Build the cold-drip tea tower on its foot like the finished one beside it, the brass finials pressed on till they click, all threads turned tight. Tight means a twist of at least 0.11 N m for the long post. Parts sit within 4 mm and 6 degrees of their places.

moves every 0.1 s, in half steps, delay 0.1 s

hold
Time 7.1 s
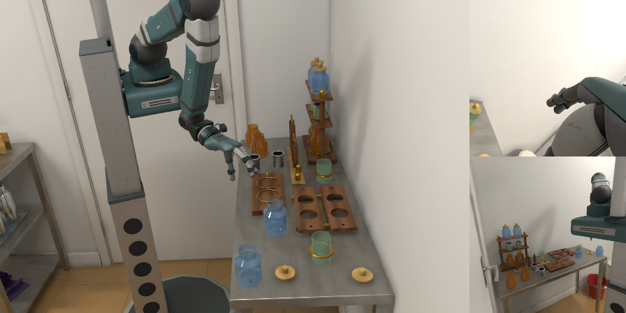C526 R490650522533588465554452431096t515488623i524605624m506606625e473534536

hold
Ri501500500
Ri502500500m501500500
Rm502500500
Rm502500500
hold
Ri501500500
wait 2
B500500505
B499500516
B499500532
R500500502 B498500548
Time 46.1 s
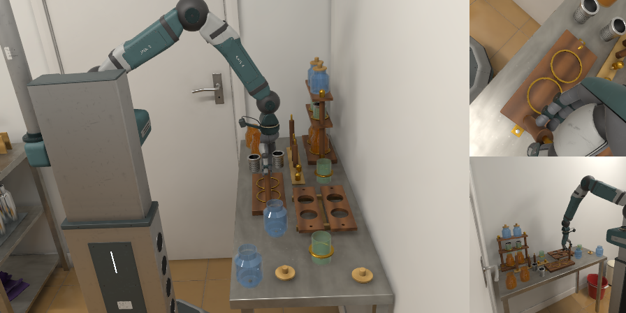C526 R509677573481580443525560576024t516529624i524565625m506571625e464546575

R513502492500612500500m500492498
R512502490500610498500
R508500487500610498500
R506500485500612500500
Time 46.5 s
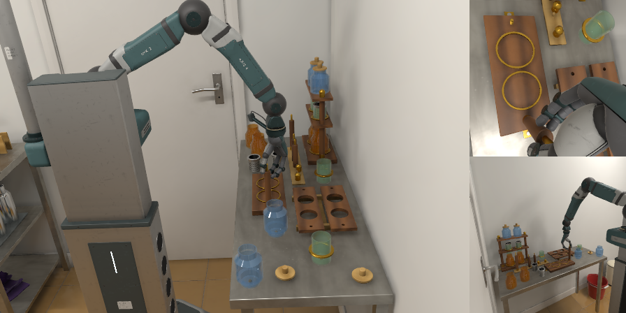C526 R510677573448580470570560539024t516528624i524565625m507570625e465548572

R504502485500612502500
R500500484500610502500
R498500486500610500500
R496502485500612500500t498512497
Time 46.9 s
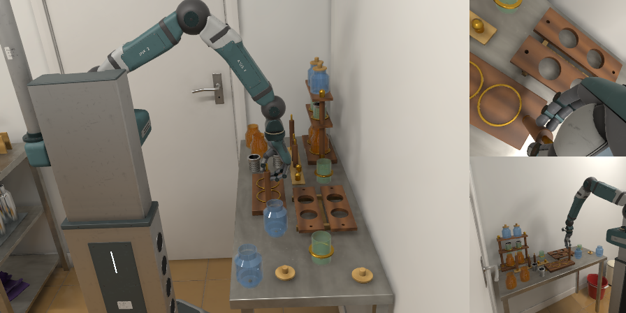C526 R510677573446581524574559467024t516528624i524564625m507570625e464546567

R492500487502612502500
R490500488502612502500
R487502490502610502500
R485502492502610502500
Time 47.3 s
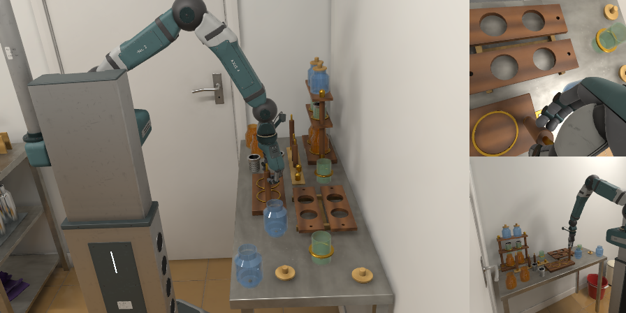C526 R510677572483580557526560424024t513528624i524562624m507570625e462543565

R483502495501612504500t503514497i499498500m499492497
R484502500501604504500
R488502500501566504500
hold
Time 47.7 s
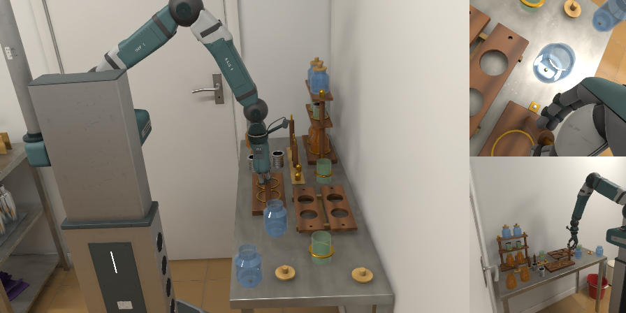C526 R510677572523580556472560426023t513528624i523562624m507571625e460540566

R492502499500504502500
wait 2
R494504499500498502500t503510498m499493498
R494504499500490502500t501503500i500499500m500498500
R498502500500460500500t500499500i500501500m500501500
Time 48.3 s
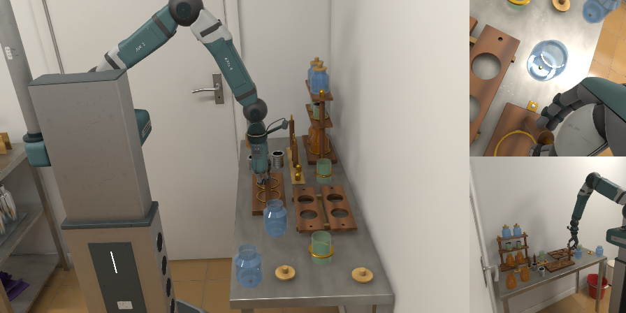C526 R510677572523580556470560426023t514528624i523562625m507571625e460540566

R502502498500428500500t499498500i500503500m500504500
R504502499500412500500i500503500
R506502501498408498500m500499500
R506500503496410485500m500497500
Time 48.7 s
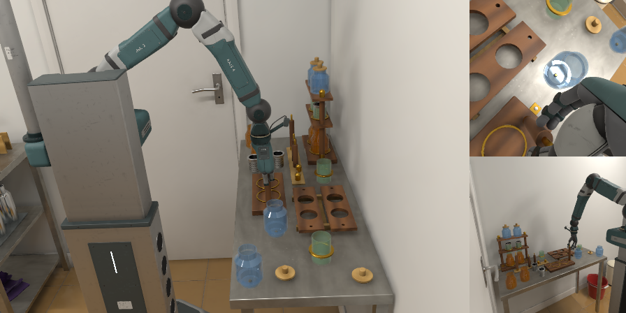C526 R510677572492580560512560421030t514524624i524565625m507574625e461542565

R504500503492414470500
R501498504487416464500
R499498506481418465500t500501499
R501498508477418466500
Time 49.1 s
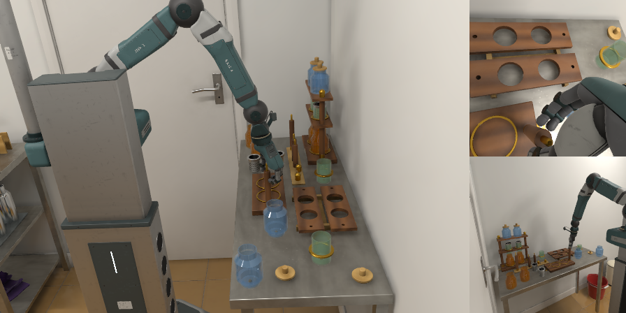C526 R510677572476588542568546443028t513525624i524566625m507571625e460540566

R498500510472418469500
R496500510468420471500
R495500509464422468500t500499500i500504500
R491502509461426466500t501498501
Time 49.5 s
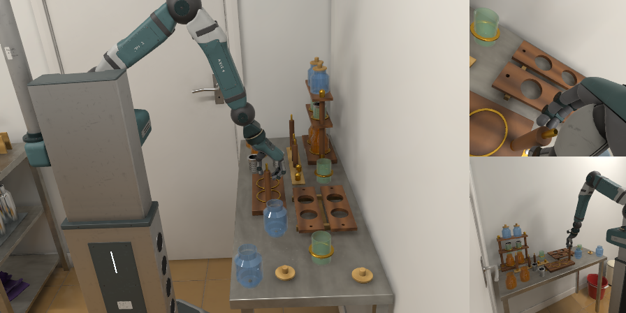C526 R510677572480597512596522483028t513525623i524566625m507571625e459539567

R489502508461434466500t501497501i500504501m499501501
R493502507473460476500
hold
R500502502498498500500
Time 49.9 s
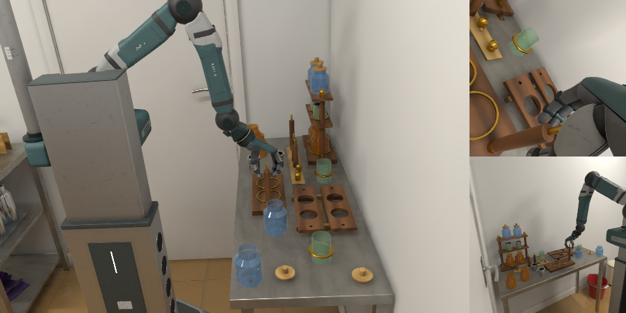C526 R509678572505598482597499526033t514523624i524571626m506572625e460540570

Rt501500500
hold
Rt501505501i500494500m500495500
hold
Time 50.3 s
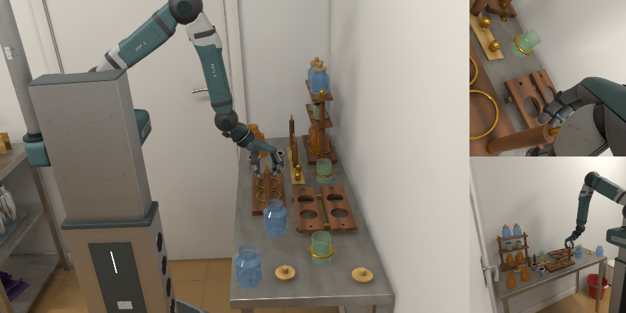C526 R509678572505598482597500526031t515524624i524569626m506570626e460540570

Rt500505500i500493500m500494500
Rt500506500i500494500m500494500
Rt500506500i500494500m500494500
Rt500505500i500498500m500494500
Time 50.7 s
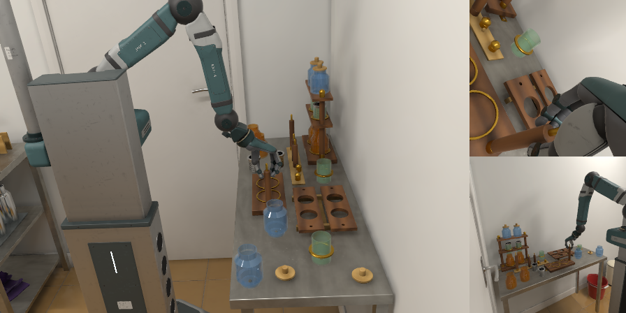C526 R509678572505598482597500526019t515530625i524563626m506564626e460540570

R500500500t500501499m500494499
Rt500508497i499493498m500497498
Rt502520493i498487496m500492496
Rt502525491i497485495m499490495
R500498500502502500500
R500498498510514502500
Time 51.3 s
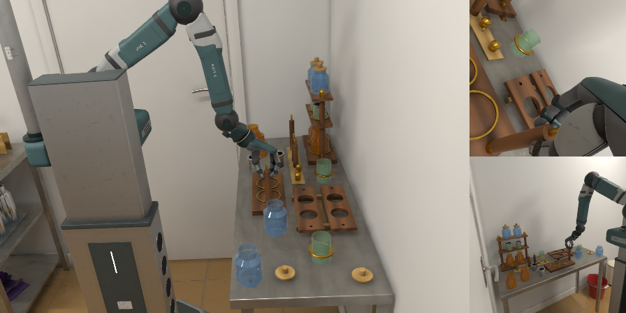C526 R509678572505598482597500526013t515532624i525561626m506560625e460540570

R503498496520528503500m500491496
R503498494524534504500t504523492
R503498494524534502500
R501498494524534500500t506527490i497486495m500490495
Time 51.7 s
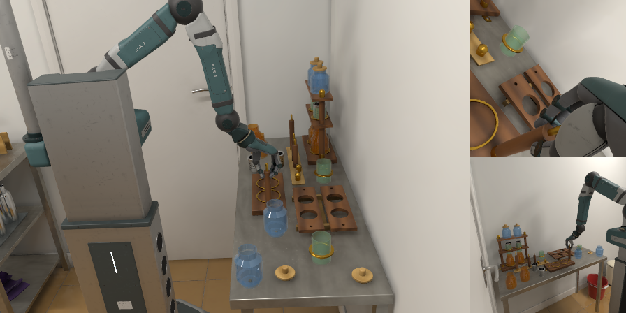C526 R509678573501600494600500509013t513532624i524560626m506560625e460540569

R499498494524534500500t508530488i497485494m500488494
R499498494523534497500t509533486i497483493m500487493
R499500496523534495500t510532486
R499500496523534494500t511532486m499486493
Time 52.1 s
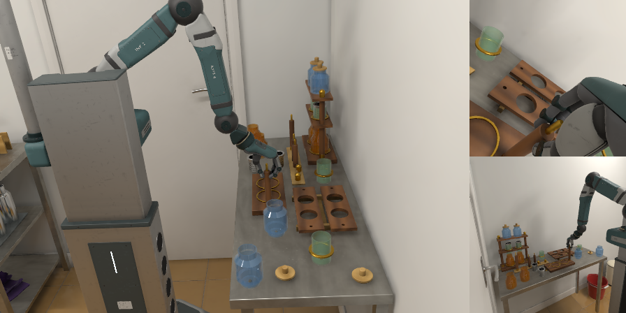C526 R509678572503599513598500481012t510533624i525559626m507560625e460540567

R499500496524532492500
R499500496524532492500
R497502495526532490500t514531487m498484493
R497502495526532486500t516531487i495483493
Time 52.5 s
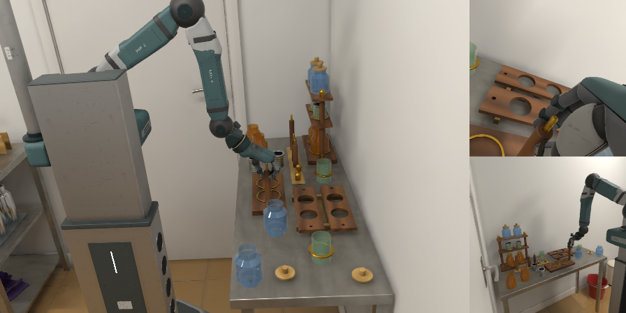C526 R509678572514595529591500458011t508534623i525559626m507561625e462543566

R496502497525528486500
R498502500515516492500
Rt518531486i496481492m501486493
hold
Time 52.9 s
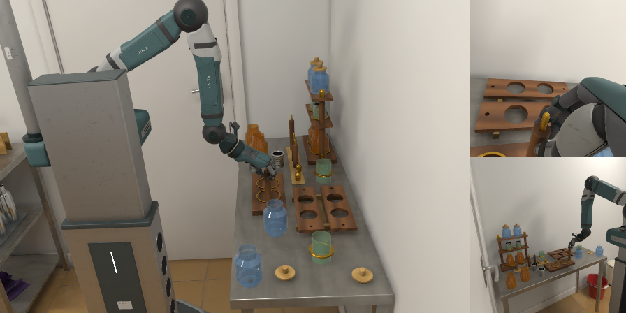C526 R509678572526589538583500444011t508534623i524560626m504560625e463545565

hold
R502500502t509516495i499489497m500493497
Rt499500500i501500500m499500500
R504498503t499498500i500502500m499502500
R502492502500500500500t500496500i499504500m499505500
R502468502t503490500i500510499m500511500
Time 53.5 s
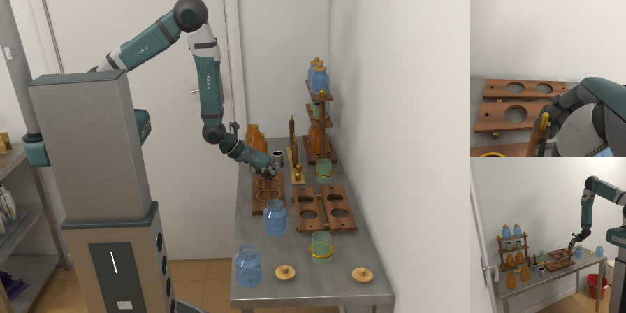C526 R509677572526588539582500443015t507532624i524563626m504561625e463544565

R500442502t507477500i500520499m501522500
R500438512498496500500t506477500i500521499m502521500
R499450530498490500500t504485500i500514499
R504474567494478501500
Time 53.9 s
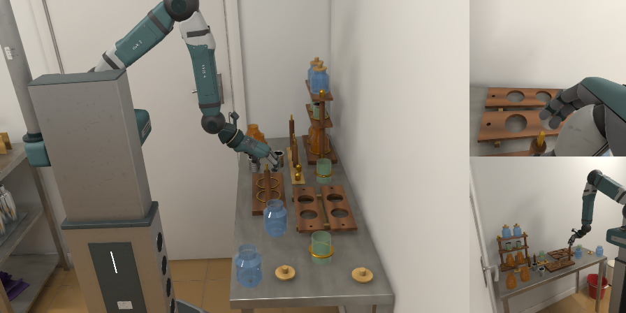C526 R509668573526588539583500444053t513513624i524581626m505581625e456536566

R503494600491466503500i500501500
R502508620487460504500
R502516628486456502500
R500522630484454501500
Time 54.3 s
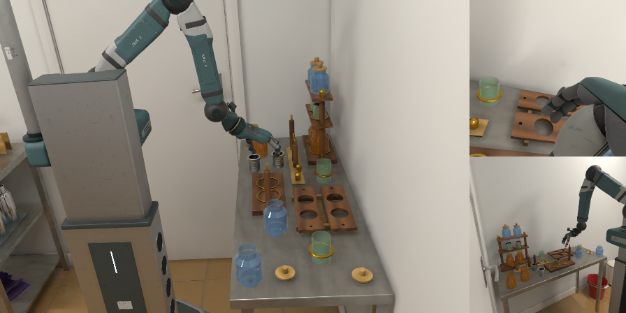C526 R509665591516591538593498464065t514507624i524586625m506586625e454533576

R500522630484452501500t501501500
R500522632482452499500
R498522631482452499500
R498522631482454497500
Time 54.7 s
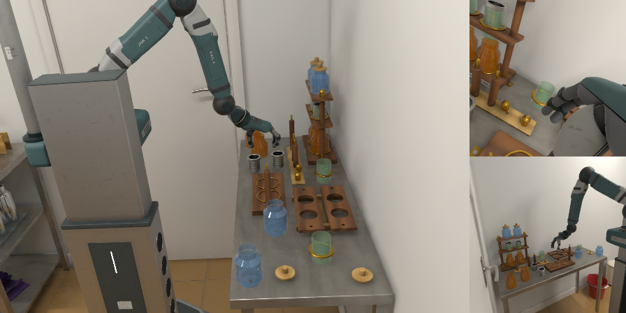C526 R509671621502596527600496504064t515507624i524586625m506586625e454539594

R498522631482454497500
R496522631482454497500
R496520631485456496500
R496520631487460494500
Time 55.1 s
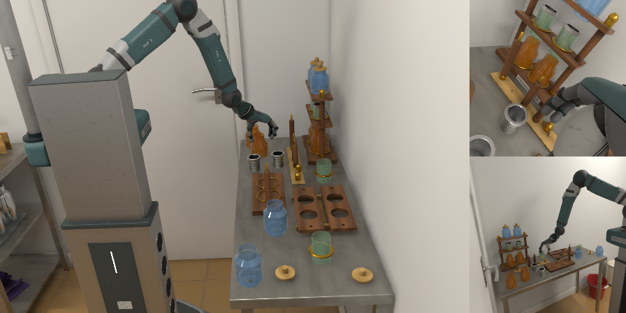C526 R508675648497599513593497538064t515507624i524586625m506586625e452546608

R496522629487462494500
R496524627488464496500
R495524621490468496500
R495526596494476497500
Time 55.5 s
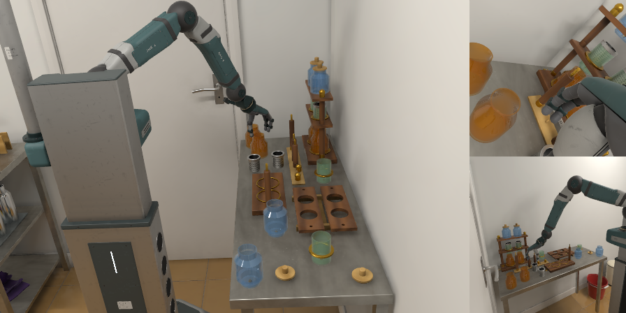C526 R508680671498600504580499559064t515507624i524586625m506586625e450554618

R495524568496484497500
R498514536
R498506512
hold
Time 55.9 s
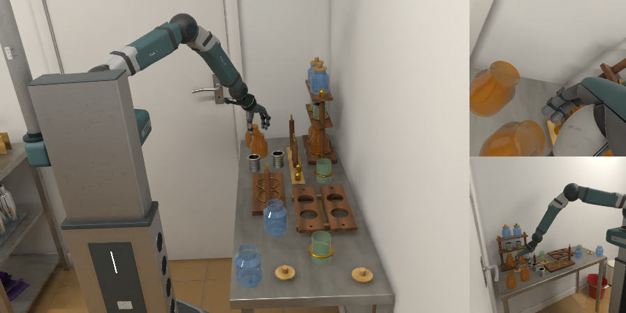C526 R507684687499600500572501569064t515507624i524586625m506586625e449564625

R500500500
R500504500
R500520500500500498500
R500536498
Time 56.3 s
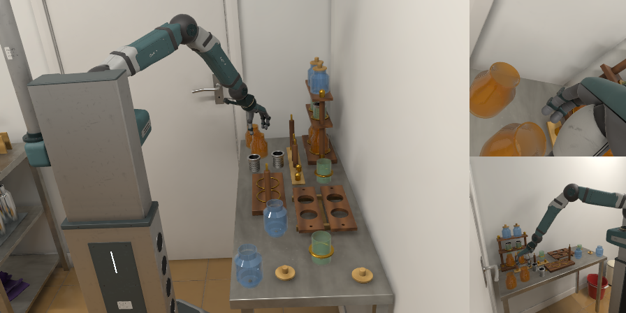C526 R507685687500600500572500569064t515507624i524586625m506586625e449564625

R502534498
R500526500
R500512500
hold
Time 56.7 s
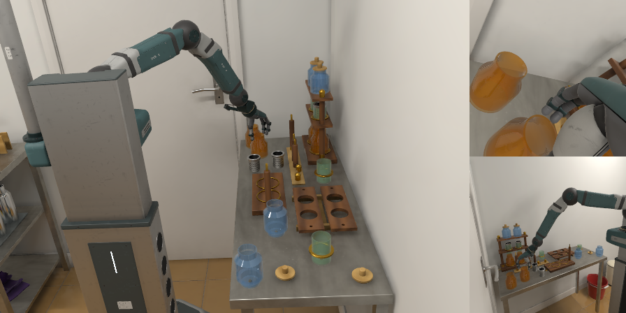C526 R507691687500600500572500569064t515507624i524586625m506586625e450569626

hold
R500500500
Rt500507500i500495500m500495500
hold
Ri500495500m501495500
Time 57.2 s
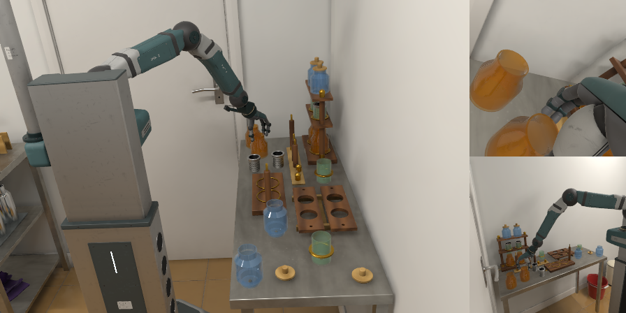C526 R507692687500600500572500569058t515511624i524584625m506584625e450570626

Rt500504500i500495500m501495500
Rt500504500i500495500m500495500
Rt500504500i500495500m500495500
Rt500499500i500499500m500495500
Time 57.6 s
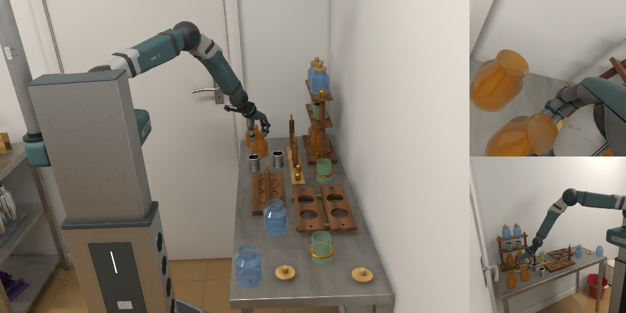C526 R507692687500600500572500569047t515515624i524578625m507577625e450570626

Rt500500501m500499500
Rt500506500i499497500m500499500
Rt501512499i499495499m500497499
R500496500t501514498i499494499m500495499
R501480494i500494499m500495498
R503460482500502500500t501514498i500492499m500493498
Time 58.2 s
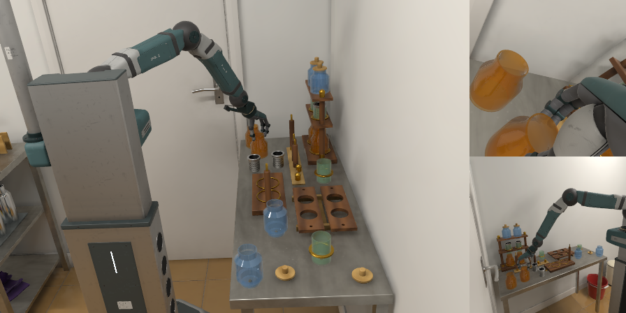C526 R507691686500600500572500569045t515517624i524577625m507576625e450570626

R505436454500506500500
R507420428500510500500
R509424406500514500500
R509440392500516500500
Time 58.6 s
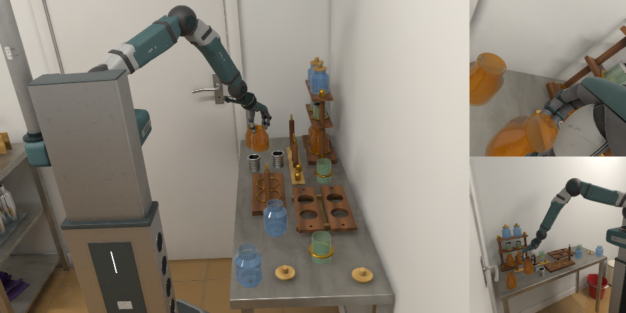C526 R509675672501600501577499564044t515517624i524577625m507575625e449552617

R507464380500518502500
R506486371500520502500
R504502369500522502500
R504510369500522500500
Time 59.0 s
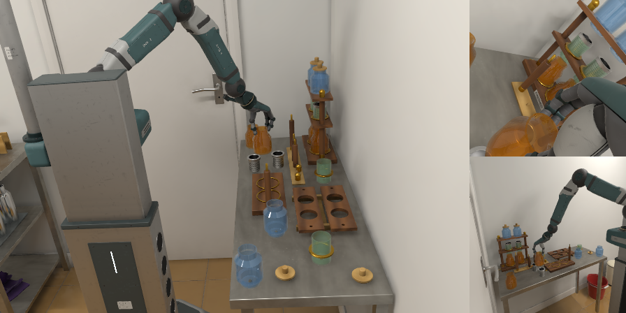C526 R510671646500600501586499552044t515517624i524577625m507575625e451542605

R502516369498522500500
R502520369498524502500
R502524369500526502500
R502524371500526500500
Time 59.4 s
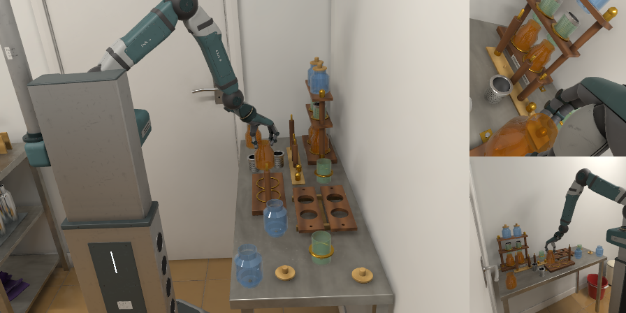C526 R510676619500600501594500535044t515517624i524577625m507575625e455540593

R502524373498526500500
R501524377498526500500
R502524397500522500500
R502522425500516500500
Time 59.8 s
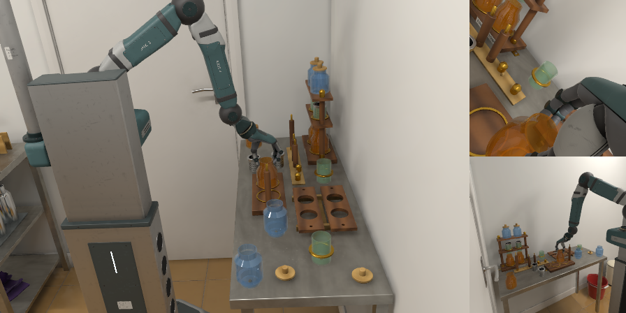C526 R510681594500600501598499517044t515517624i524577625m507575625e461543581

R500512460498508500500
R500504484
hold
hold
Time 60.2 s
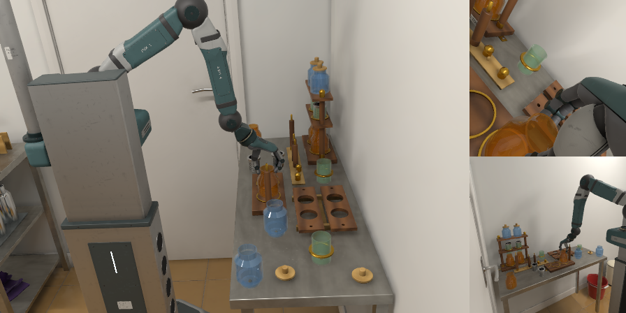C526 R510683589501600500599499514044t515517624i524577625m507575625e462544578

hold
hold
R498506498502504500500
R498514498504508503500
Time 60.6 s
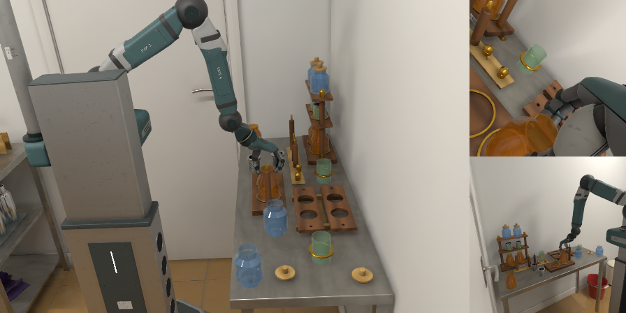C526 R510683589500600501599500513044t515517624i524577625m507575625e462545578

R498516498
R500514500
R500508500
hold
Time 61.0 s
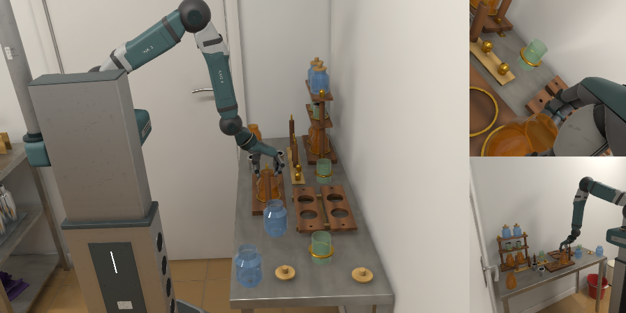C526 R510686589499600502599500511044t515517624i524577625m507575625e464547578

hold
R500500500500500500500t501511498i499494499m499496499
R500498500t500504500i500498500m500499500
Rt500499500i500501500m500501500
R500494500t500497500i500503500m500503500
R500484500t500495500i500505500m500505500
R500474500t500491500i500509500m500510500
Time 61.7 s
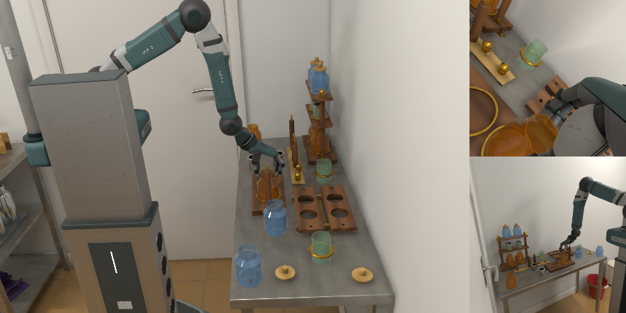C526 R510685588499600502599500511049t515514624i524579625m506578625e463546578

R498470500t500493500i500507500m500508500
R498472500t500497500
R500484500m500501500
Ri499500500
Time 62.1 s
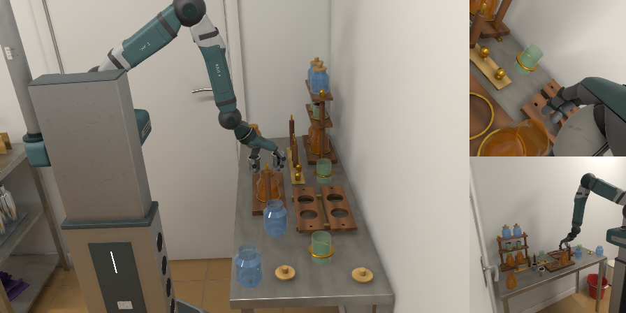C526 R510680588500600502599500511064t515507625i524586625m507586625e461542578

hold
hold
R520492527498492500500t500505500i500494500m500494500
R542488555494482497500t500511500i500488500m500488500
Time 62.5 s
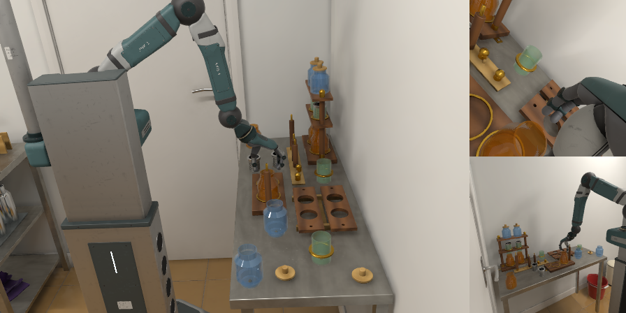C526 R511679589499600502599501511064t515507625i524586625m507586625e460541579

R559504574490472496500t500511500i500488500m500488500
R566526581488468496500t500502500i500499500m500499500
R569544580486468496500t501514498i500493499m500494499
R567556575487468494500t500503500i500497500m500498500
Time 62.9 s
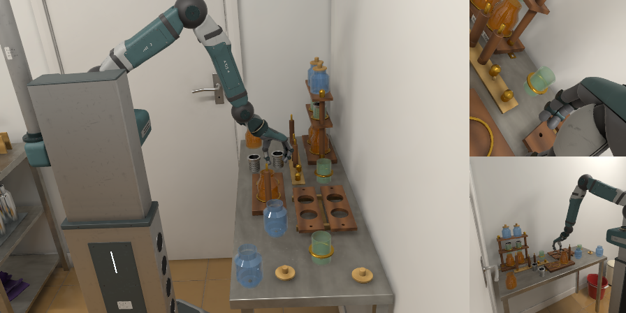C526 R524682604502600494595500532045t515517625i524576625m507576625e464550587

R564564573487470492500t500502500i500498500m500498500
R559566566489474492500i500501500
R547558552493480495500
R531544537494488497500
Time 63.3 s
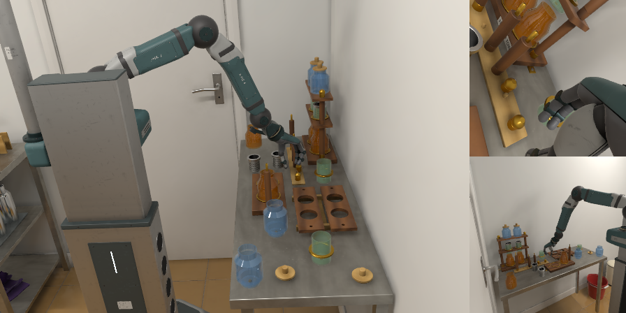C526 R536694617507599487587500549037t515521624i524573625m507573625e468564593

R515524519498494498500m500499500
hold
hold
hold
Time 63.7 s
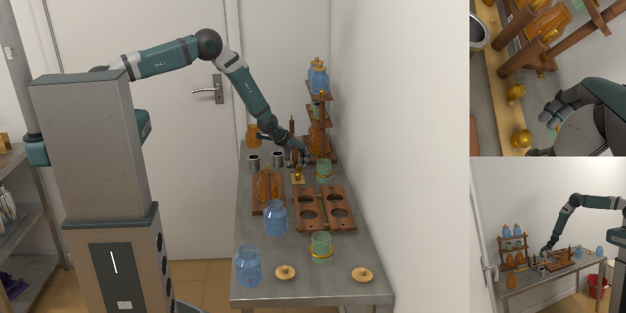C526 R541700622510598485584500554037t515521624i524573625m506573625e470572596

R500522502
R500542502
R502542500
R500528500
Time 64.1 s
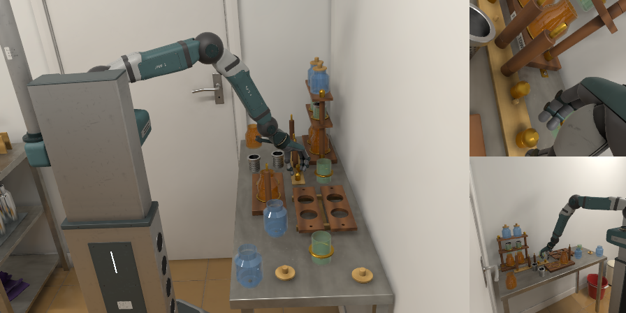C526 R541705622510598485584500554037t515521624i524573625m506572625e470578596

R498514500
hold
hold
hold
